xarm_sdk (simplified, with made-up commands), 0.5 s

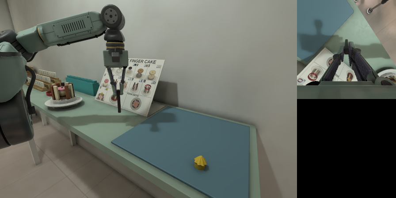R 572 -32 156, 1 -1 -100, -54 84 -1, 11. Base. Camera 129 -324 295, 89 33 -32, 35 -94 2
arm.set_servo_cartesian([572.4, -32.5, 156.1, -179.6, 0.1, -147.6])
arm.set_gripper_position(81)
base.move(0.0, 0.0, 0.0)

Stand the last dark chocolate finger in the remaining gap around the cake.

arm.set_servo_cartesian([585.1, 108.3, 157.6, -180.0, 0.0, -108.8])
arm.set_gripper_position(62)
